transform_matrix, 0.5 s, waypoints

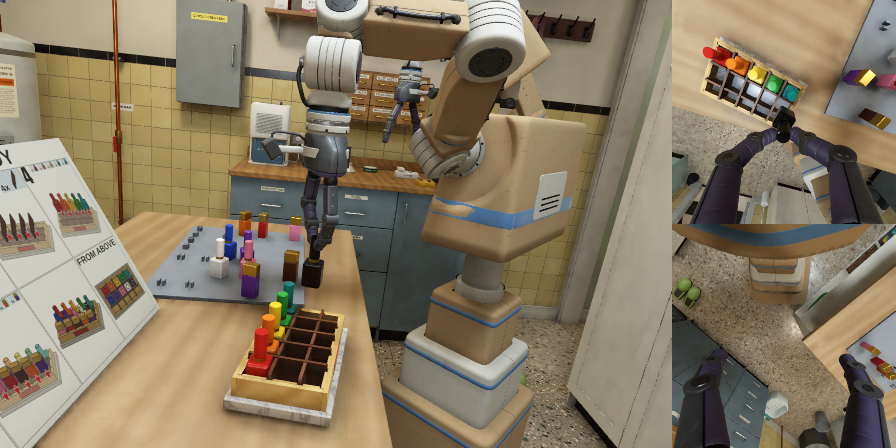R 278 51 1140, 0 0 -100, 0 100 0, 126, tips 0 -74 146, 0 74 147. L -1 639 1030, 1 0 -100, 92 -40 1, 10, tips 0 13 146, 0 -13 146. Base. Camera -418 1071 1223, 64 -72 -27, -73 -68 10
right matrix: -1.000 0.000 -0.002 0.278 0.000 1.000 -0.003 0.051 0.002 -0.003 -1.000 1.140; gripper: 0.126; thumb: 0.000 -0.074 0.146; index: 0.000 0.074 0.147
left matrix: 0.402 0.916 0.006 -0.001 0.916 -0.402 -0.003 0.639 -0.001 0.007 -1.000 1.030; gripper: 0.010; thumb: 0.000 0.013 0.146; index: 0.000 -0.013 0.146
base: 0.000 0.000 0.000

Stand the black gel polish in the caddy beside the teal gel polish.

right matrix: -1.000 -0.001 -0.001 0.279 -0.001 1.000 -0.002 0.050 0.001 -0.002 -1.000 1.140
left matrix: 0.402 0.916 -0.002 -0.003 0.916 -0.402 -0.003 0.639 -0.003 -0.001 -1.000 0.994; gripper: 0.000; thumb: 0.000 -0.003 0.138; index: 0.000 0.011 0.135
